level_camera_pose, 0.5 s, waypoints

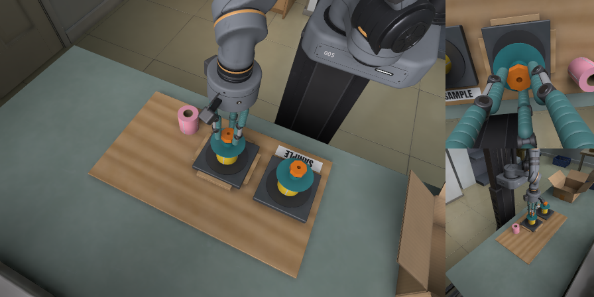R 31 553 384, -1 100 0, -98 -1 -18, 35. Camera 687, 3 85 52, 100 -3 0
R508638346499600500402499482035

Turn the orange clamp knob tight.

R508638346499600500438500578000
